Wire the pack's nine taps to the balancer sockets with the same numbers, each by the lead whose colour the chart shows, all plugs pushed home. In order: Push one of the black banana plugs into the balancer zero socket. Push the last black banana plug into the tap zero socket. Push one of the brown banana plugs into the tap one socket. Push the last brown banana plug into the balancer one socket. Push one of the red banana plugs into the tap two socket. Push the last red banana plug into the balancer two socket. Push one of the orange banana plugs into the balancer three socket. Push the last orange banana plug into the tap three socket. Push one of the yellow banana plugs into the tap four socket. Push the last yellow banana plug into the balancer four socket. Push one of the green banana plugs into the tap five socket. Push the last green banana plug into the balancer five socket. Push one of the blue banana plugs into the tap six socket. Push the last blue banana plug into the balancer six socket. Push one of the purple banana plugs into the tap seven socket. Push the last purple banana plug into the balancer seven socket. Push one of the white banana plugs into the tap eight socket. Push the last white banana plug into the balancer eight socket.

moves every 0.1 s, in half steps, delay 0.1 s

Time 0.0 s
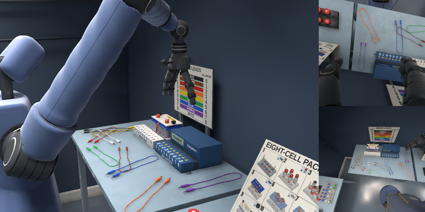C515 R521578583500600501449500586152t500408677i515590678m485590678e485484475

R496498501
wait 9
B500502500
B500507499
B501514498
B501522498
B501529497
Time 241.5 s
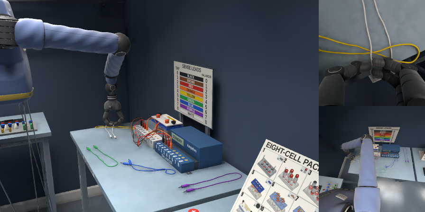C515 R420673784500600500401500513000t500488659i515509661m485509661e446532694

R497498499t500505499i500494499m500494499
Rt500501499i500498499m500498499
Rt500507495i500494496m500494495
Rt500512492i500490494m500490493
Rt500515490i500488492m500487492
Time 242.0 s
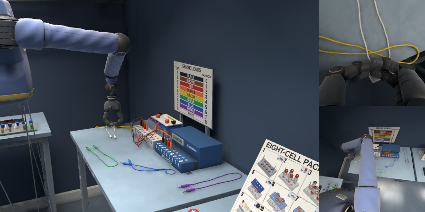C515 R420673784500600500401500513000t500490659i515506660m485505660e446532694

hold
hold
hold
hold
hold
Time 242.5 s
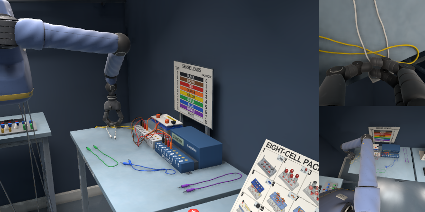C515 R420673784500600500401500513000t500491659i515505660m485505660e446532694

hold
hold
R497474499e504482499
R497450497e510466492
R498428494e515454484
R496422489500500500500e516452486
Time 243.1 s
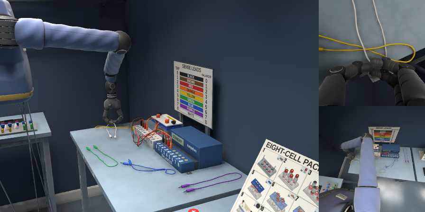C515 R420666783500600500401500513000t500491659i515505660m485505660e448526692

R495414485e518442479
R495410480
R496402478500498500500
R493404475498494501500
R496402470498492501500
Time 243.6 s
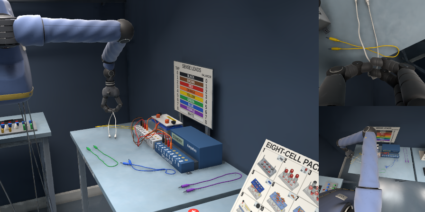C515 R419646779501600501401501512000t500491659i515505660m485505660e453513687

R493402469498492501500e516434467
R494404466498492501500e513428466
R492404465498490501500
R495406462498490501500
R494406460496490501500
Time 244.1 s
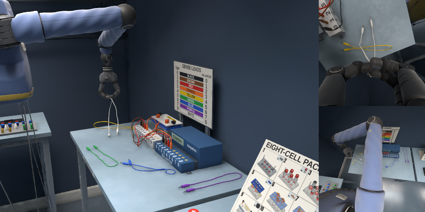C515 R419621770501600501400501505000t500491659i515505660m485505660e457495677

R496406459498490501500
R493406458498488501500e507434453
R495408455499488503500e504436452
R492408454496488501500
R494410453498488501500
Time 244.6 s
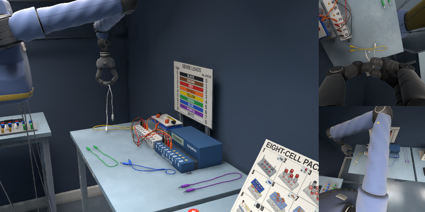C515 R418596759501600502400501495000t500491659i515505660m485505660e459477664

R495412451498488501500
R494416449498488501500
R494420449498490501500e495442444
R494426453498490501500e482418445
R492432454496492501500e467396448
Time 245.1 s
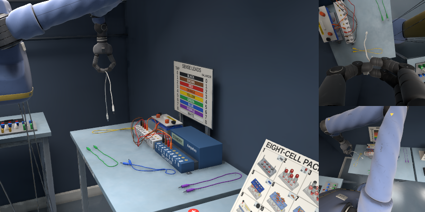C515 R417574745501600502401501484000t500491659i515505660m485504660e459462649

R493442456496492501500e465404451
R494452464498494501500e478436455
R497472480e492474471
R500490494e500496487
hold
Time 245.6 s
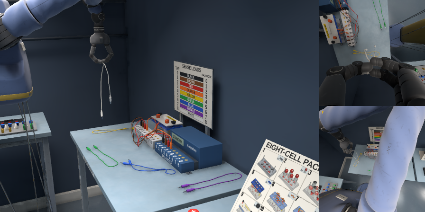C515 R416561735501600501402501479000t500491659i515505660m485504660e452442638

hold
R494498502
hold
R492496501
R492496501
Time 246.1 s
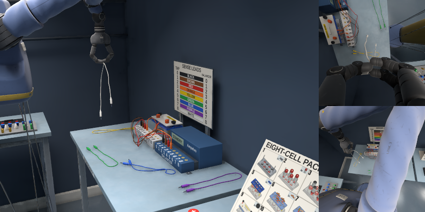C515 R416561735500600500402501479000t500491659i515505660m485504660e452442638

hold
hold
hold
hold
hold
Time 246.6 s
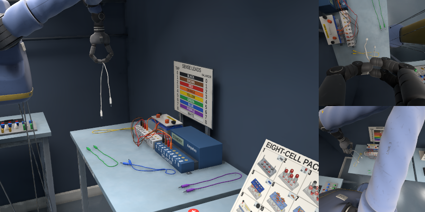C515 R416561735500600500402500479000t500491659i515505660m485504660e452442638

hold
hold
hold
hold
hold
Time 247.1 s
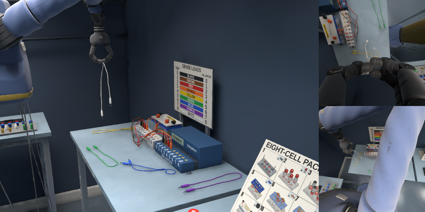C515 R416561735500600500402501479000t500491659i515505660m485504660e452442638

hold
hold
hold
hold
hold
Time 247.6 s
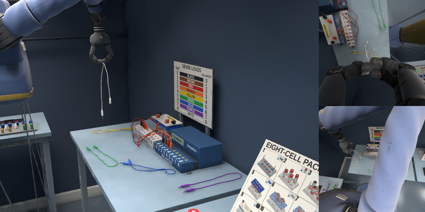C515 R416561735500600500402500479000t500491659i515505660m485504660e452442638

hold
hold
hold
hold
hold
